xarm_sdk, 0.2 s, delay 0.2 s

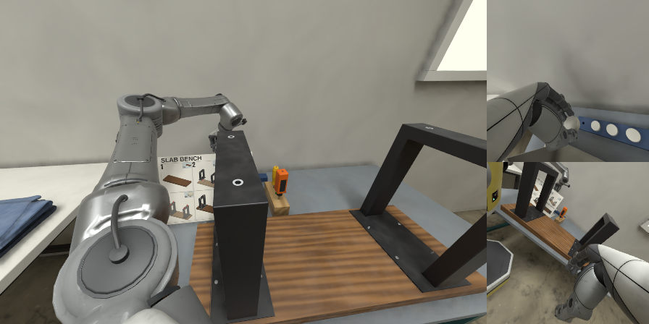R 336 -455 1012, 0 0 -100, 59 81 0, 68, tips 12 8 134, 24 93 135, 7 93 135, -12 94 131. L 568 684 885, -2 -3 -100, 7 -100 3, 24, tips 15 -30 134, 25 -70 136, 6 -69 134, -11 -47 60. Base. Head 45 30. Camera 117 64 1263, 61 61 -50, 71 -71 0
right.set_servo_cartesian([335.6, -455.4, 1011.5, 179.8, -0.1, 143.7])
right.set_gripper_position(561)
right.move_thumb(11.7, 8.3, 133.7)
right.move_index(24.5, 93.0, 135.4)
right.move_middle(6.8, 93.1, 135.4)
right.move_ring(-11.9, 93.6, 131.1)
left.set_servo_cartesian([568.0, 683.8, 884.7, 178.5, 1.5, 4.0])
left.set_gripper_position(193)
left.move_thumb(15.2, -30.0, 133.6)
left.move_index(24.8, -70.0, 135.6)
left.move_middle(6.0, -69.4, 134.4)
left.move_ring(-10.8, -46.9, 60.1)
base.move(0.0, 0.0, 0.0)
head.move(44.9, 30.0)

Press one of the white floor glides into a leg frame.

right.set_servo_cartesian([335.6, -455.2, 1011.7, 179.8, -0.1, 143.7])
right.move_thumb(12.1, 8.9, 133.7)
right.move_index(24.5, 92.4, 135.1)
right.move_middle(6.8, 92.9, 135.4)
right.move_ring(-11.9, 93.8, 131.2)
left.set_servo_cartesian([561.2, 637.6, 970.2, 178.5, 2.1, -10.1])
left.set_gripper_position(70)
left.move_thumb(16.2, -68.0, 117.6)
left.move_index(21.8, -46.3, 126.5)
left.move_middle(5.7, -50.6, 125.5)
left.move_ring(-10.8, -47.0, 60.1)
